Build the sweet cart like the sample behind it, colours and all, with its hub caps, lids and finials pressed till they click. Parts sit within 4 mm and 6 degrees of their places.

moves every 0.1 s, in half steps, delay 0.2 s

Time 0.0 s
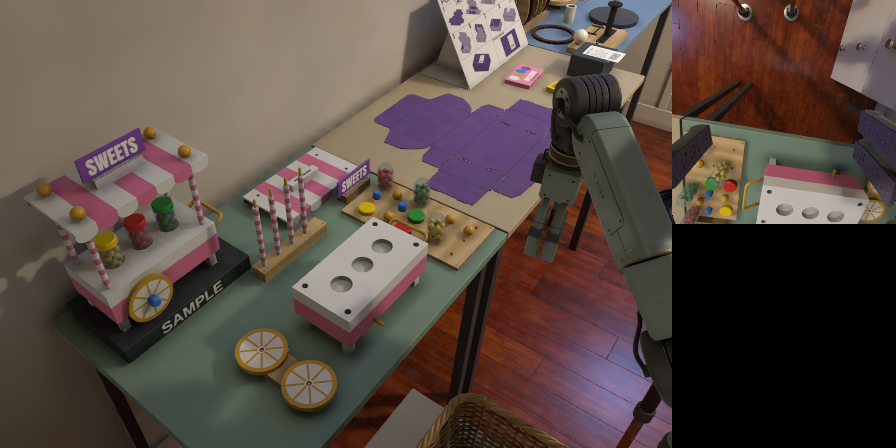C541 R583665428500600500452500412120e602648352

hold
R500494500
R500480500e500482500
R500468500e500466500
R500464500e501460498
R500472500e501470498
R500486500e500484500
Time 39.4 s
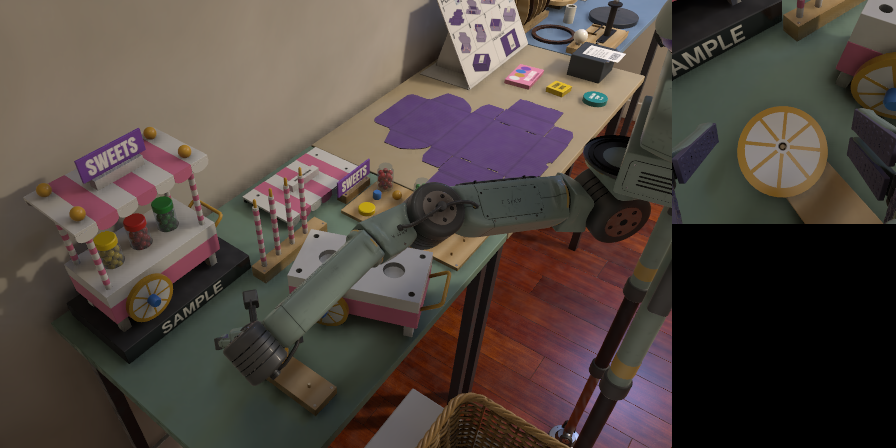C541 R458714416487571570598500519112e534659433

R497508500499502502500
R497520500
R499534502
R499542502
R500538500
R501524498500500500460
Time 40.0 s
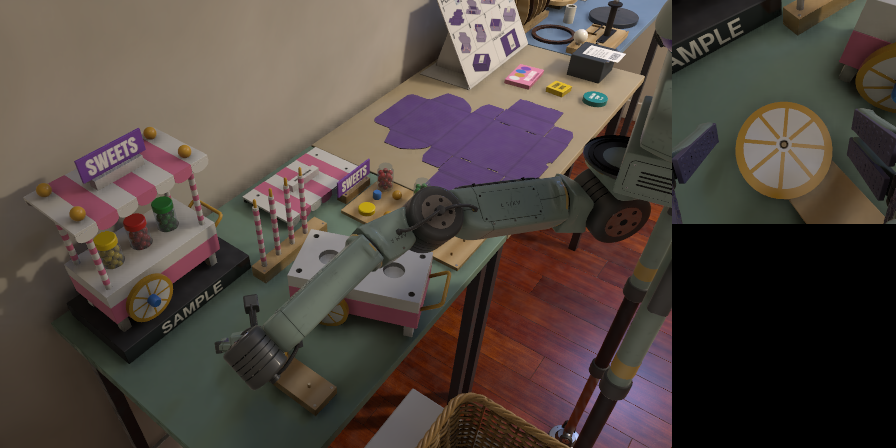C541 R458719417487571569598500518112e533663433

R500512500500500500460
R499506502500500500460
R500502500500500500460
R498502499500500500460
R498502499500500500490
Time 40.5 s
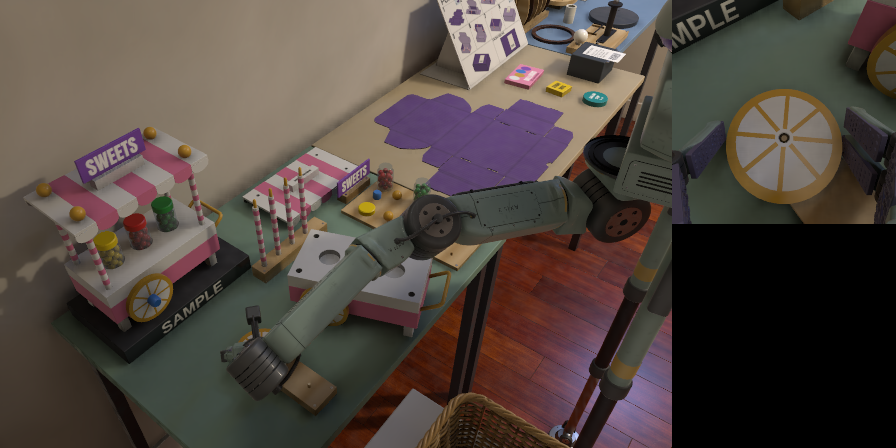C541 R458724417487571570598500518099e533665432

R498502499499500502490
R497502500499500502490
hold
hold
R498502499
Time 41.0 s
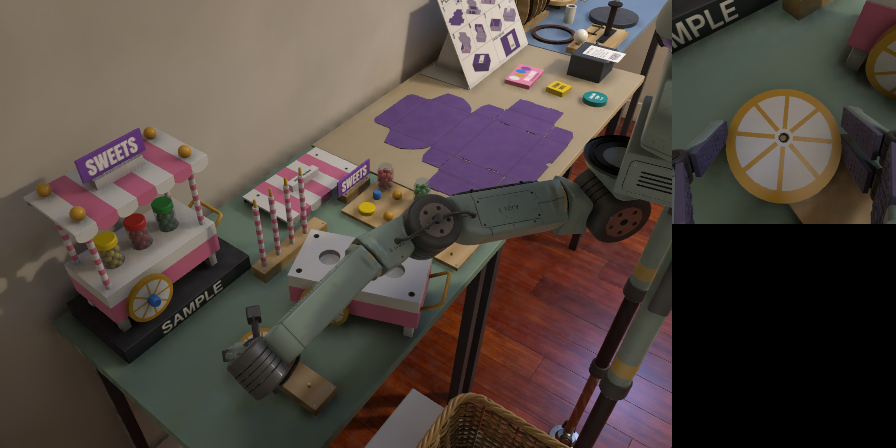C541 R458724417487571570598500518098e533665432

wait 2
R498488499
R498468499499500502500
R499436504492500501500
R501414513482500502500
R505402531466502503500
R513402551452502505500
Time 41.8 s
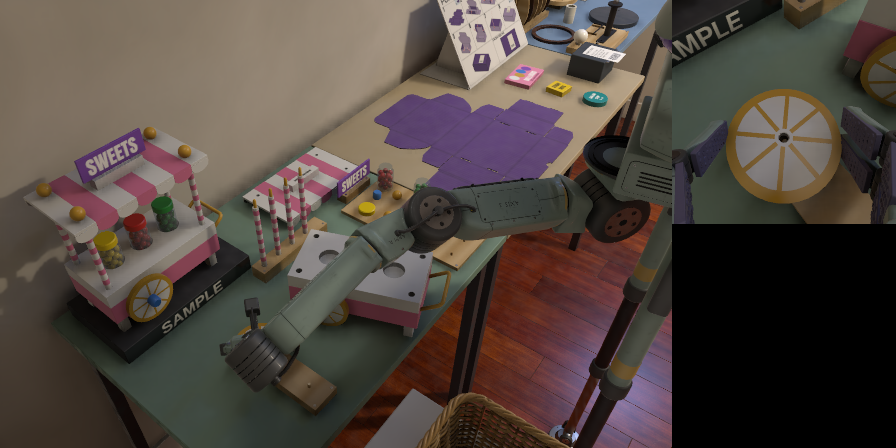C541 R457714417486574566598502519098e533655438

R527410572446504506500
R542424582445506505500e544438685
R552440589448508504500e551488692
R556452597448510504500e562520691
R558468601449510503500
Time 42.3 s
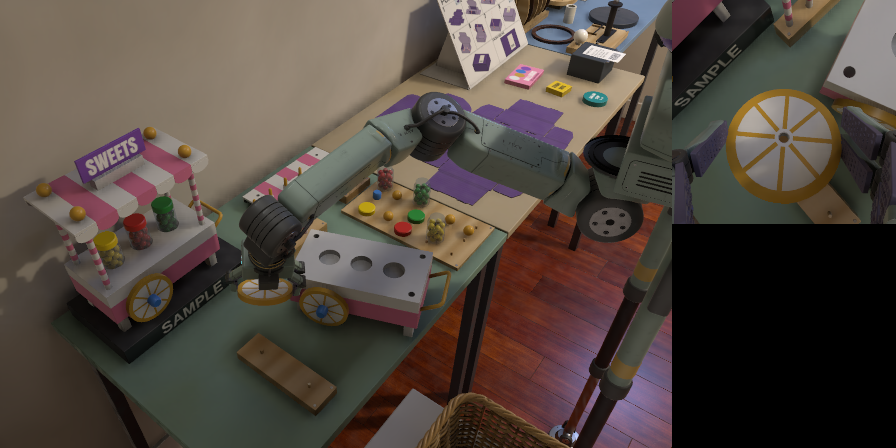C541 R464691434482594529598515512098e542637485

R564480603452512502500
R569492602453512500500
R571506600452512498500
R569522599452512498500
R568536594455512497500e614582592
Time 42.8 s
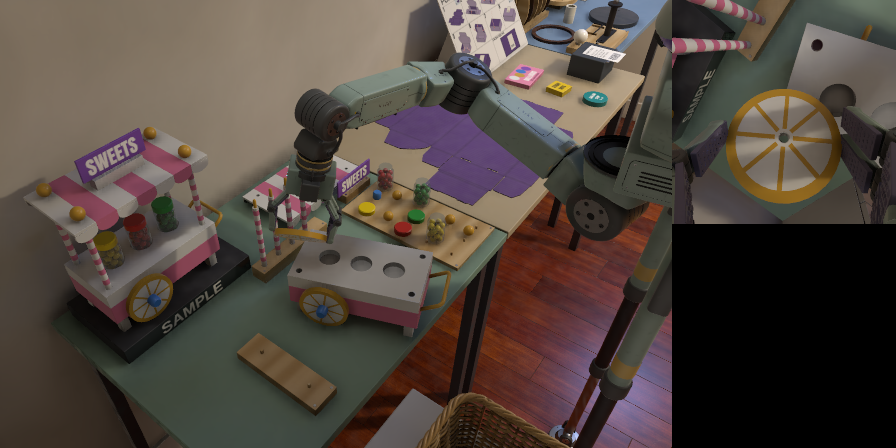C541 R482685461479597487598520494098e567647526

R566554587455512494500
R561572576455512494500
R548592560456510496500
R536604539460508494500
R519602514466506493500
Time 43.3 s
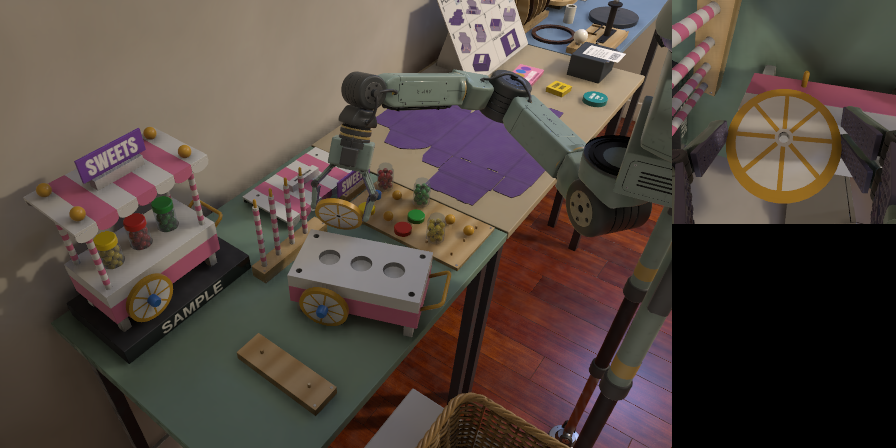C541 R499698484478584451597511476098e596675544

R506586495476506495500
R497554483487504498500
R496524482
R497508488
R500502497500500500500
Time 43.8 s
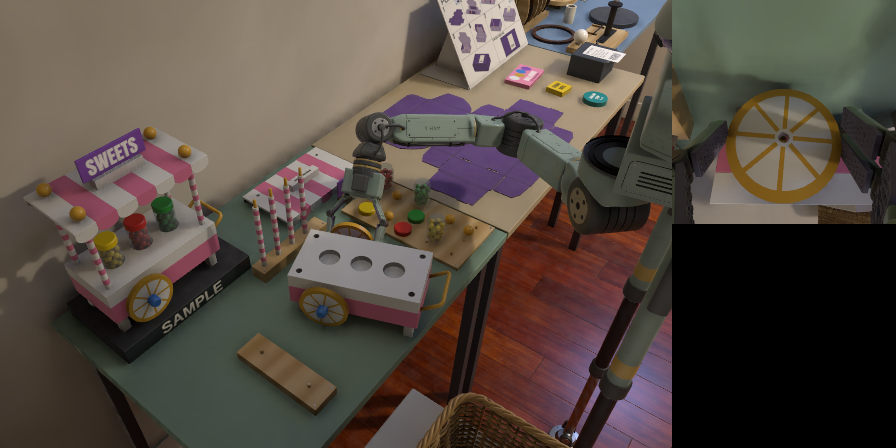C541 R502720485479571433595500470098e602693544

hold
hold
R498498496
R497496493
R495498489
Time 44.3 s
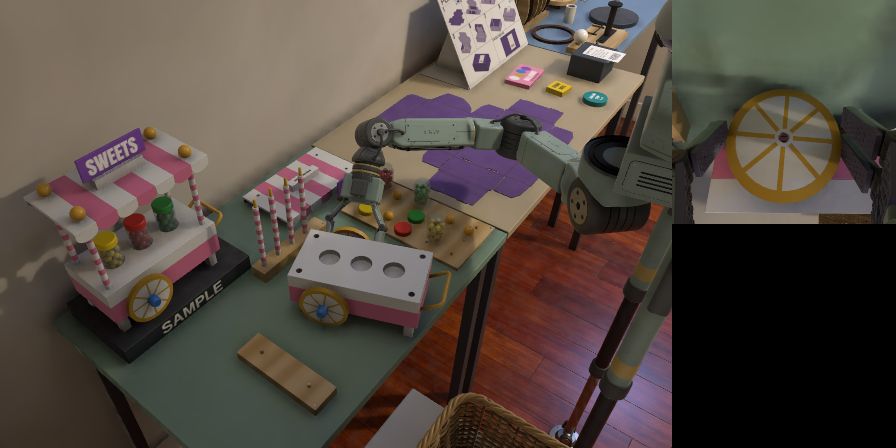C541 R502720484479571433595500470098e602693543

R495500486
R496500485
R496498485e492506497
R495498486
R495500486
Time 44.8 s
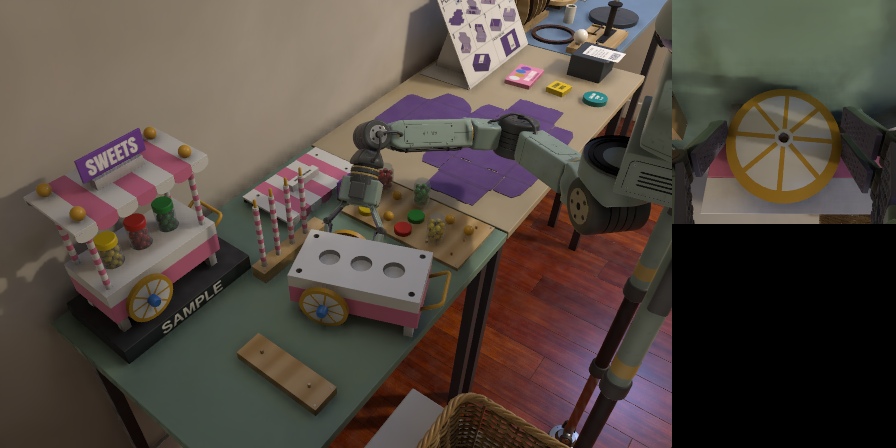C541 R501720481479571433595500470098e600693543

hold
hold
R500498500
hold
R500500500500500500514
hold
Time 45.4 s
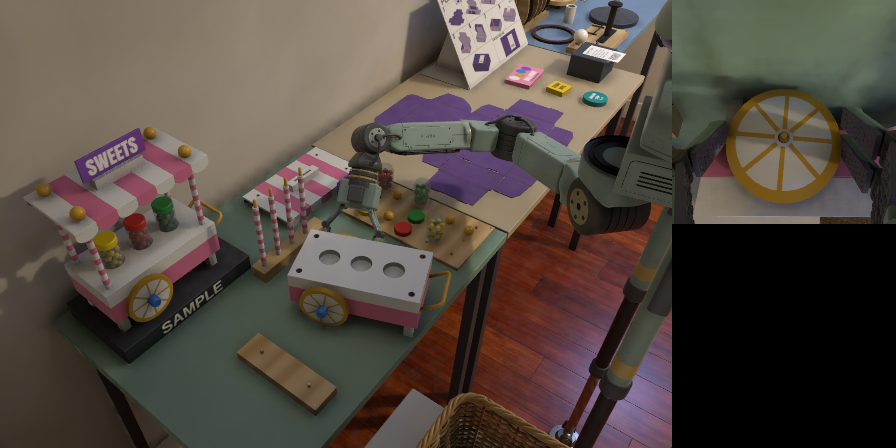C541 R500720478479571433595500470098e599694543

hold
hold
hold
hold
R502498501
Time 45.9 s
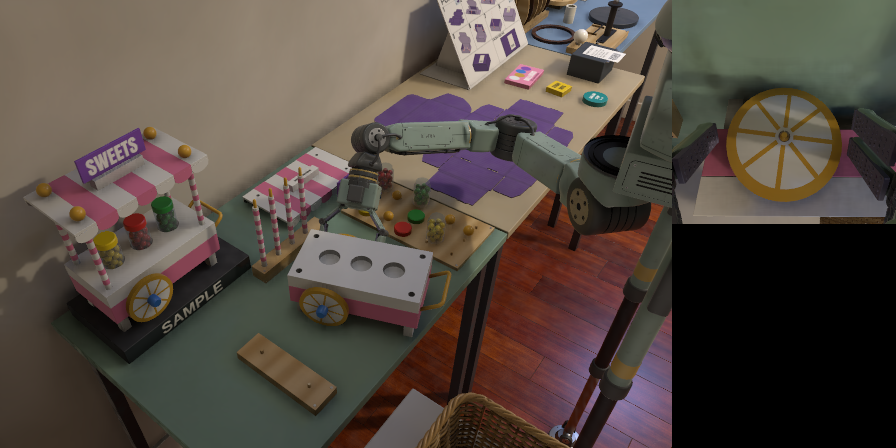C541 R500720478479571433595500470112e599694543

R505488511
R507474525
R513458547504500498500
R520446564512500494500
R526444580528502486500
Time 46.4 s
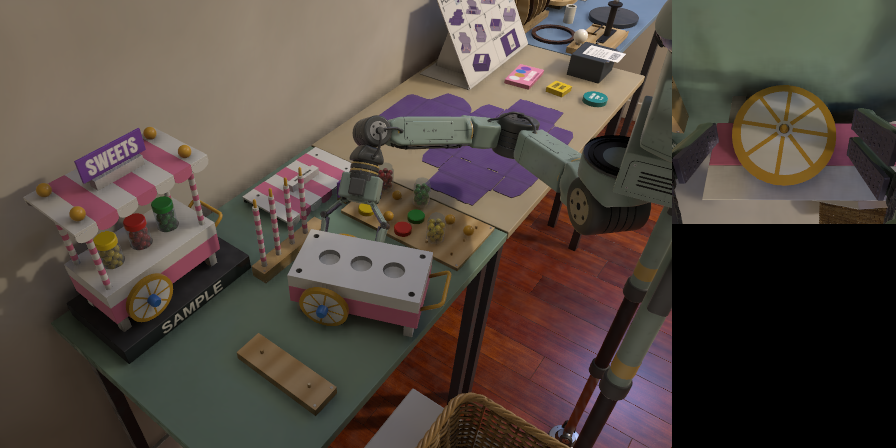C541 R502715484479572434595500470112e601690544

R529448590542504479460
R529458590550506475460e491388499
R525468585555508471460
R524480576557508472460
R523484574559508473460
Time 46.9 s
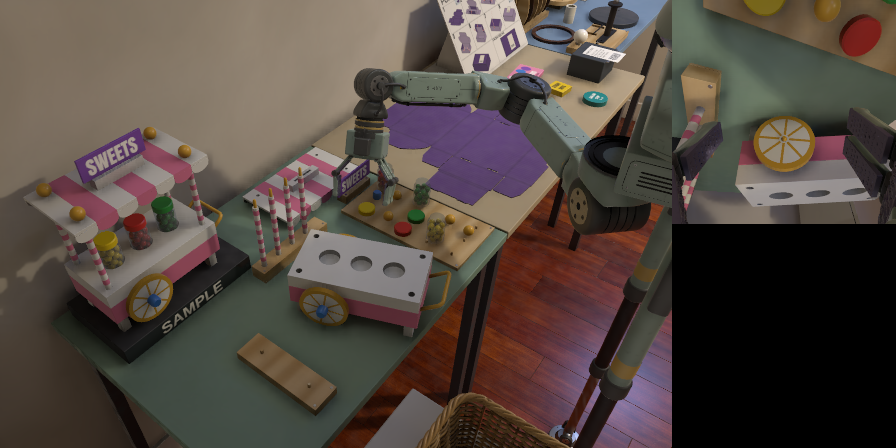C541 R509702507493594466593494465099e600663545

R523490571558506475460
R521496570558506478460
R521506570558508478462
R521518567557508479500
R517542554549506484500e469488485
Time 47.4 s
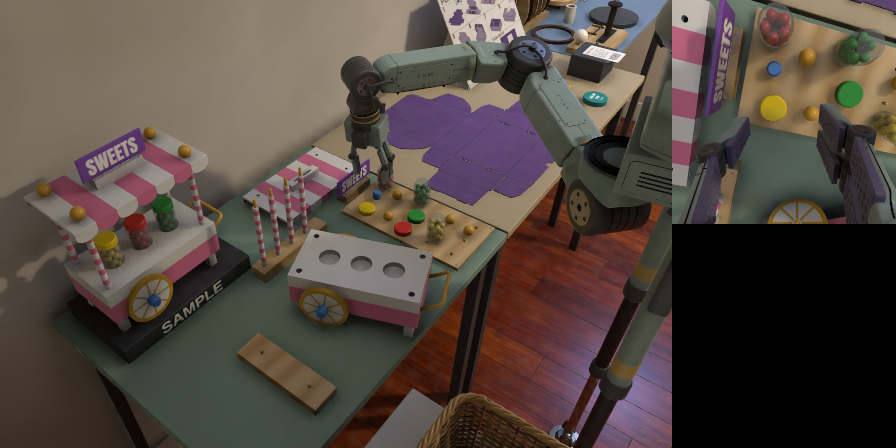C541 R515700527514597518589495455054e594642538

R512562538537502487500
R506560522520500492500
R503544507
R500524500
R498508499
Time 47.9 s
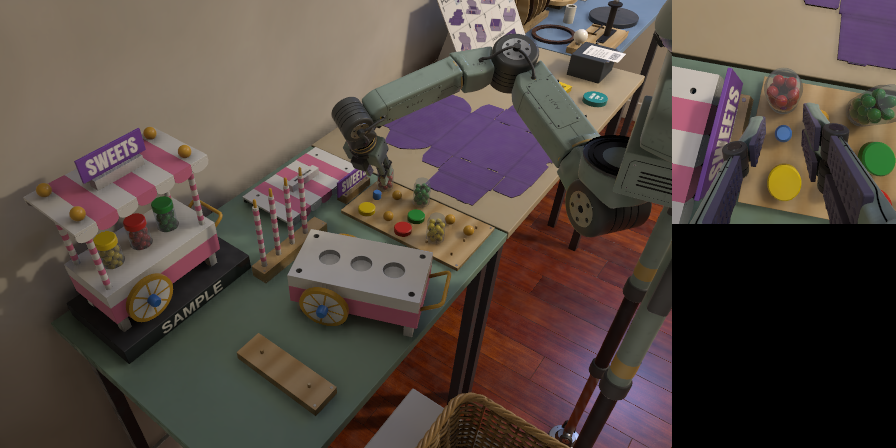C541 R518713536524587544588500452034e588643536

hold
hold
R500510500
R500520500
R500534500
R500542500
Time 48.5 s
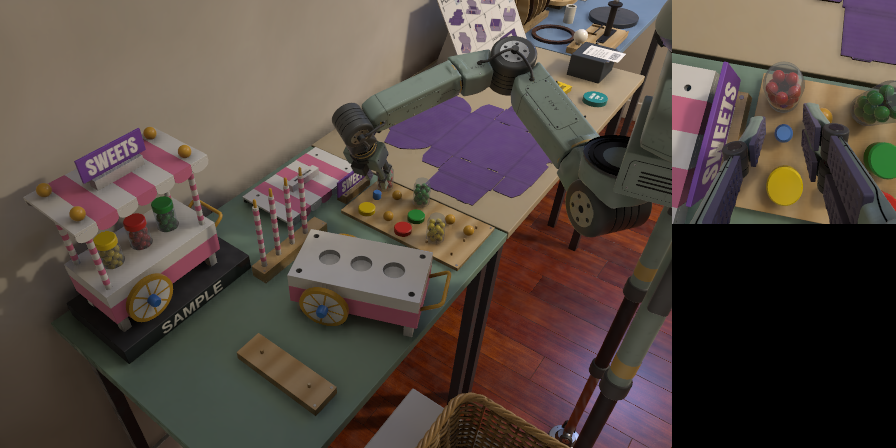C541 R518715536524587544588500452034e587645536

R500536500502502501500
R500524500502502501466
R500514500
hold
hold
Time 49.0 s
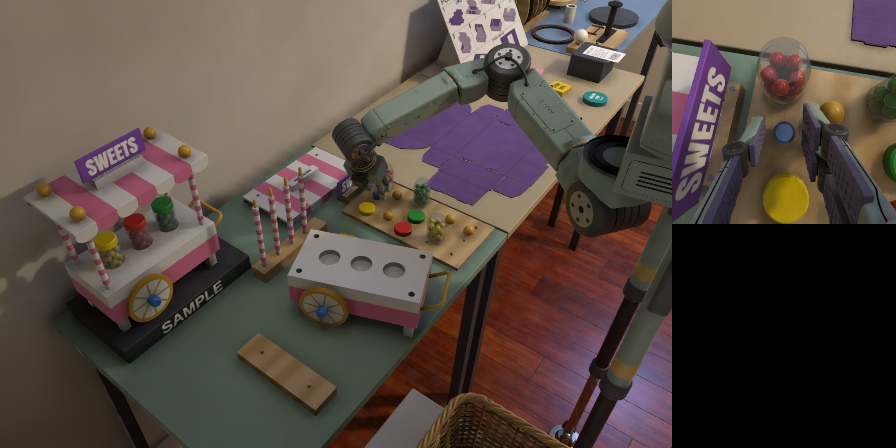C541 R518724536524587544587500451030e586649537

R500500500
hold
hold
R500488500
R501476498498500499500
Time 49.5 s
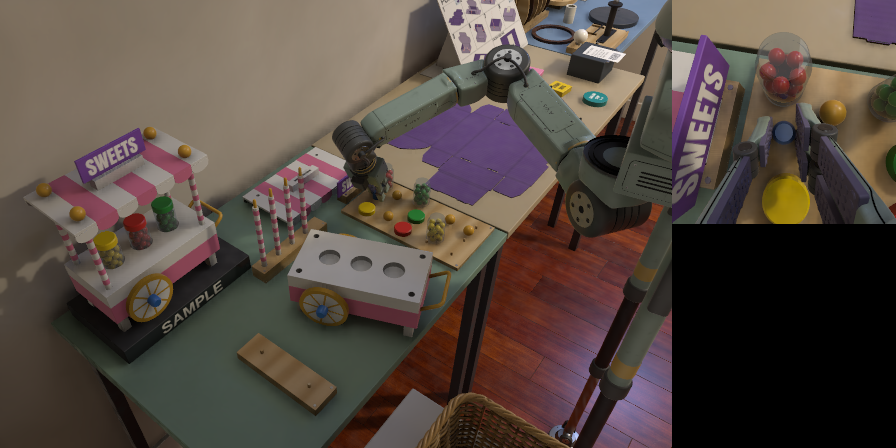C541 R518724536524587544587501451021e586649537

R501474491489498502500
R501478481477498508500
R501480468463498513500
R500482458454496516500
R499484450447494519500
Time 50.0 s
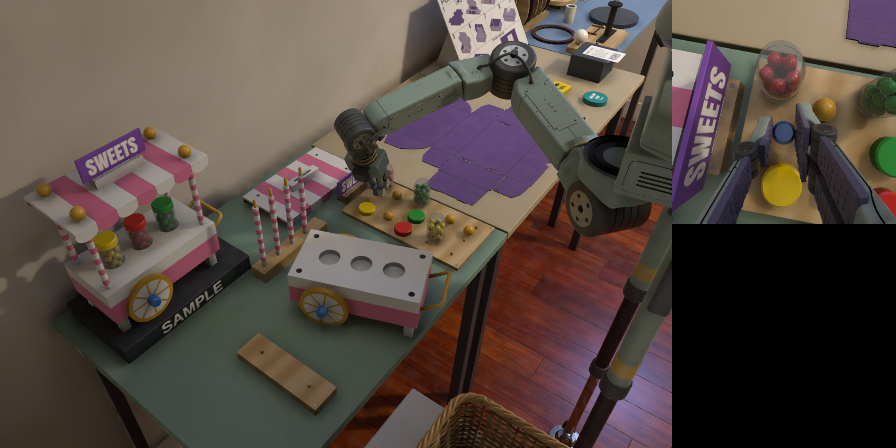C541 R518718533520592534588498452020e592648539

R497488446446494520500
R493492441446494520500e547566524
R490496439448492521500
R482502436448492521500
R478506432446494523500
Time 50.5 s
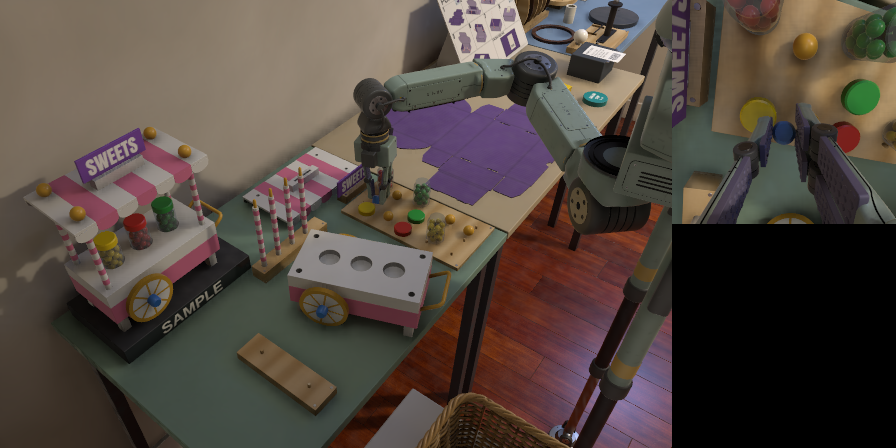C541 R517715518502599487591493460020e605662545

R472512433446494523500
R468514438448496524500
R466514438448498524500
R465514443448498524500
R467512447452498522500
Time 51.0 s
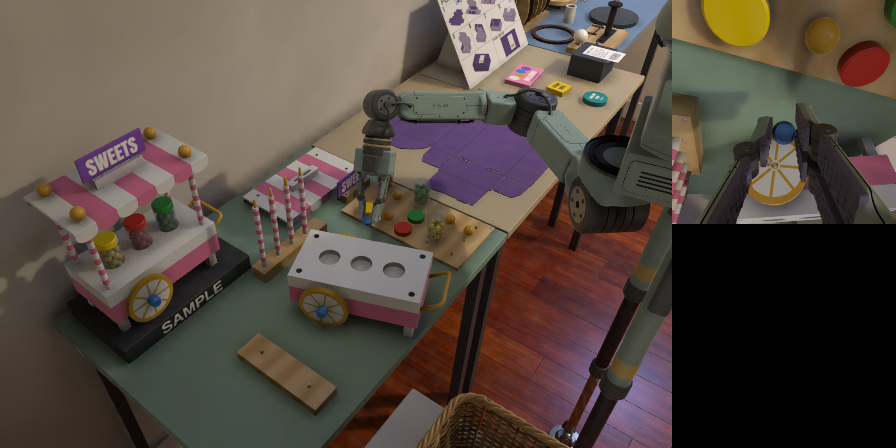C541 R510717500484579441595495468020e608687546

R470510453460500518500
R478506462476500512500
R487502473488500506500
R496500485
hold
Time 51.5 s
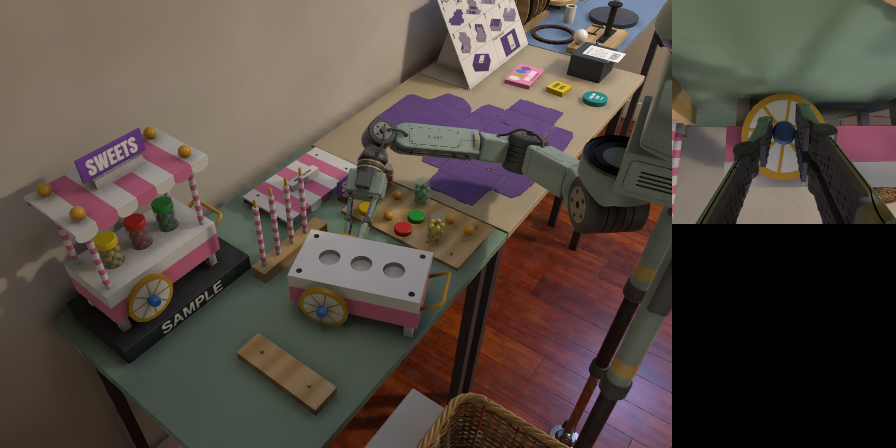C541 R502720488474551418596500470020e607705541

hold
hold
R500500497
R497500493e497506498
R498500489e495508496
R497500488
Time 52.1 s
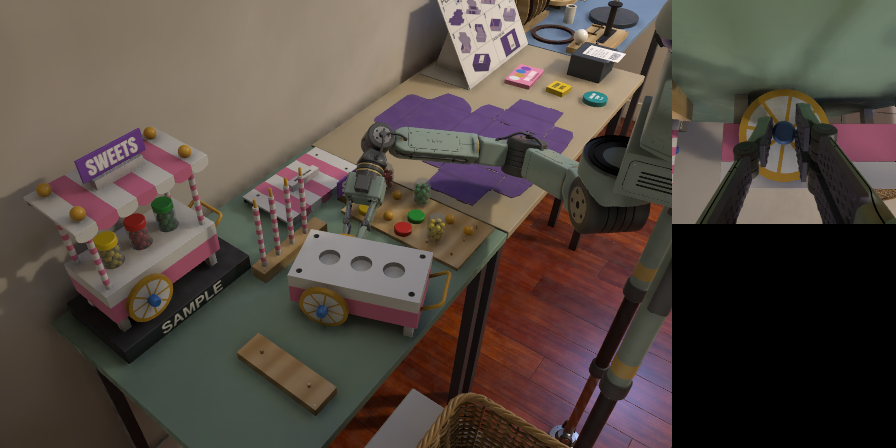C541 R502720486474550417595500470020e607706540

R497500488
R497500488
R497500488
R495500489
R497500493
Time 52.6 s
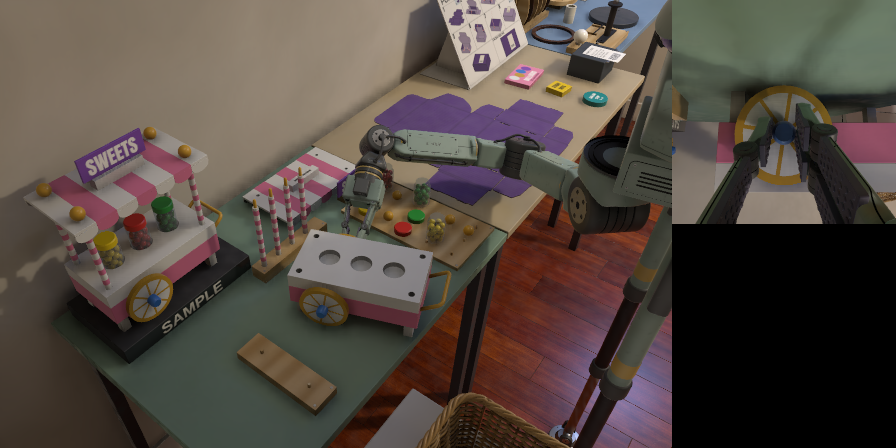C541 R501720483474550417595500470020e605707540

hold
hold
R500500497500500500513
hold
hold
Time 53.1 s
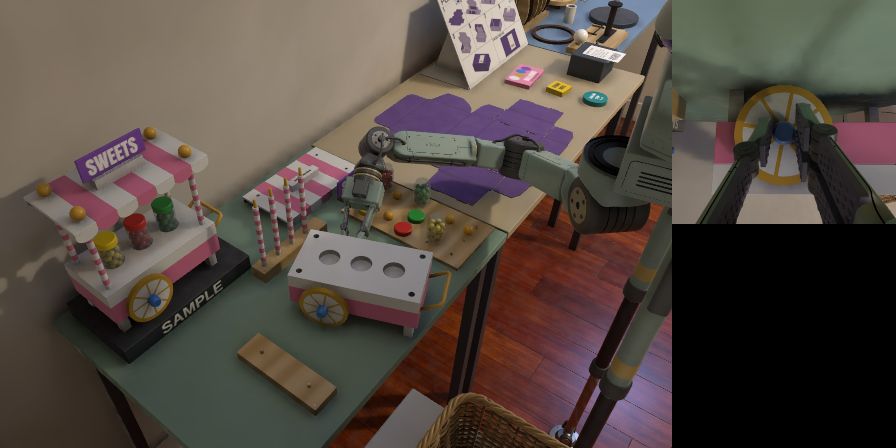C541 R501720482474550417595500470022e605706540

hold
hold
hold
R503496510
R506488522
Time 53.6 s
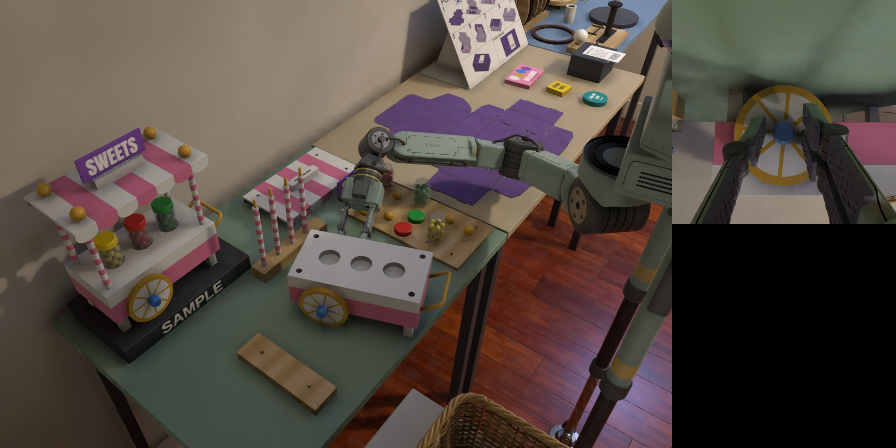C541 R501720481474550417595500470034e605706540

R510476537502498504540
R515462551507494510540
R513450547518482523540
R507444532532466541540
R497448508543454550540
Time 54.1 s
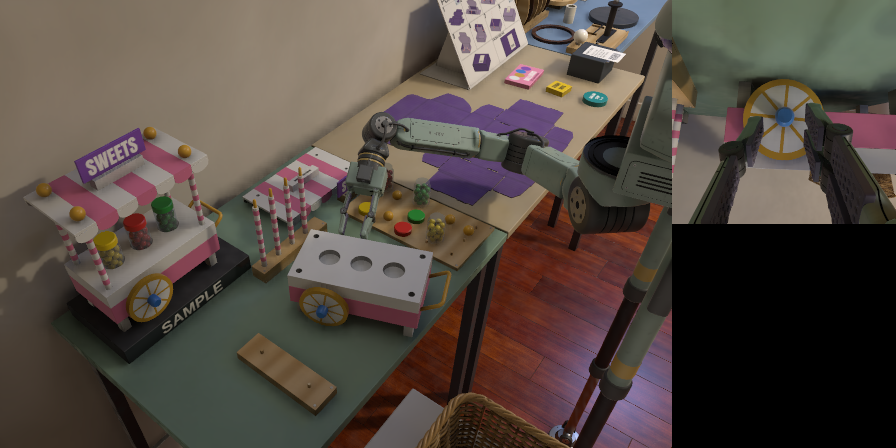C541 R504712491475553419597510477045e607701542

R493454490545448554540
R488460479545444554540
R486466475544440552540
R485474467545436547500
R482482460543434546500
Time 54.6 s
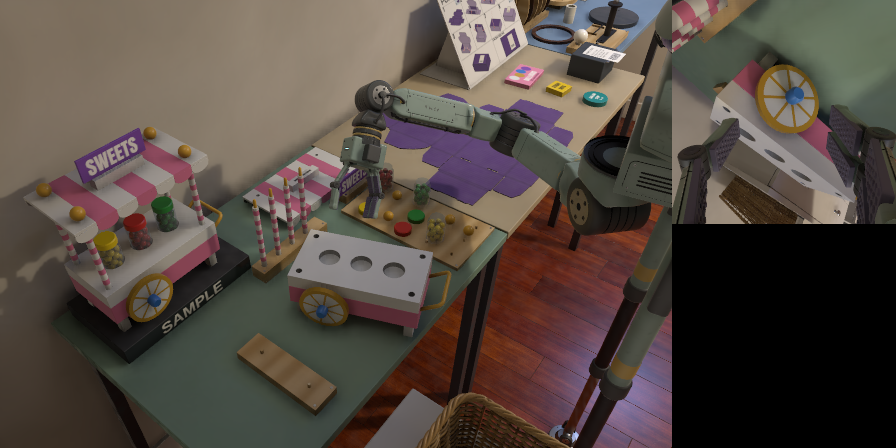C541 R502699489480573434576554536089e597689543

R481498454536438539500
R480522449529448528500e451496482
R484538454520464517500e465510484
R489538467510482510500e478514489
R495526484
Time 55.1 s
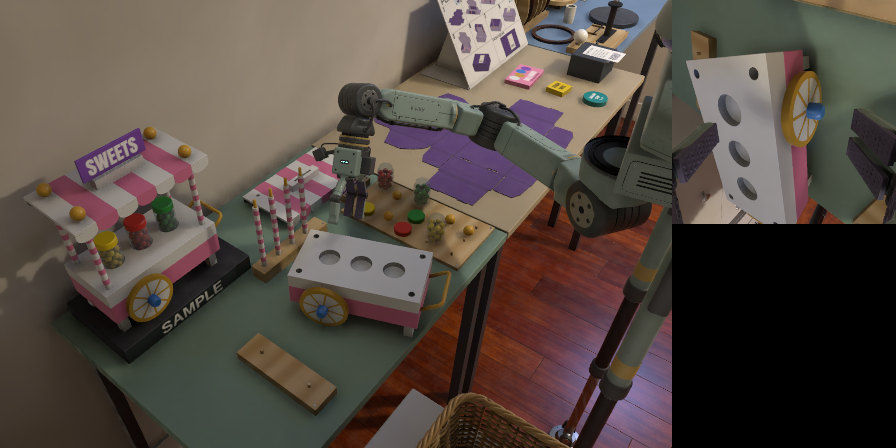C541 R497702477485586450527552581111e583684539

R499512494
R500502497
hold
R500500500
R500508497
R496520492498502499500
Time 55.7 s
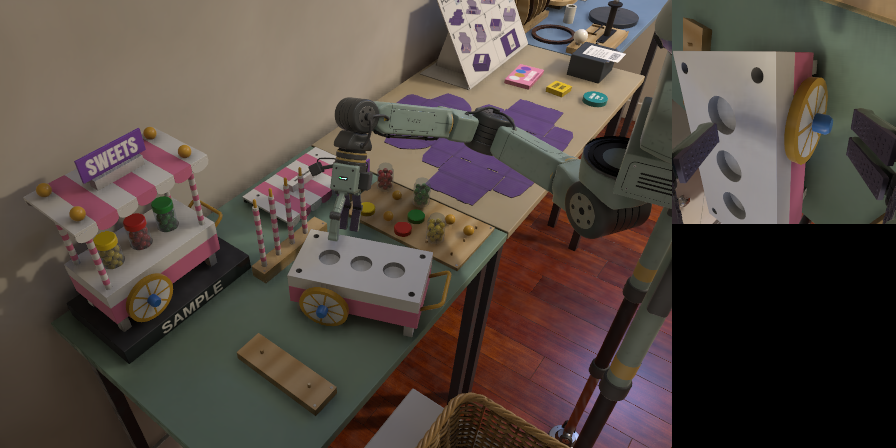C541 R496705475485586451525551582111e582686539

R495528486
R495530484
R495524486500500500476
R497512493
hold
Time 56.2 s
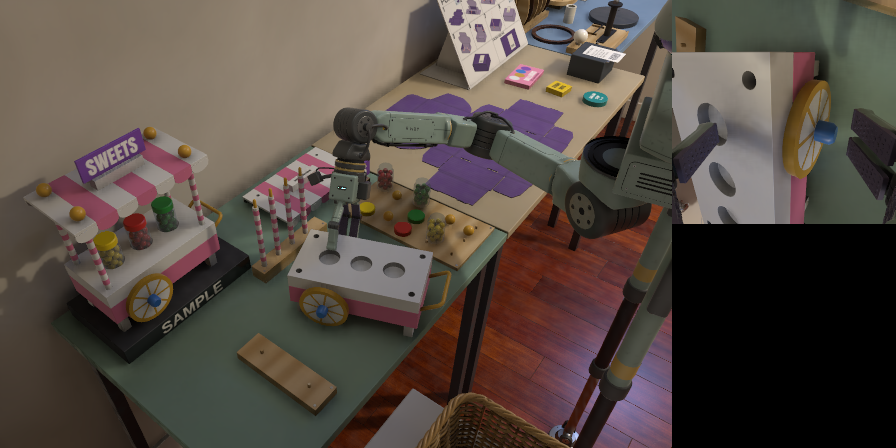C541 R495711472485586451526552582111e581689538

hold
hold
hold
hold
hold
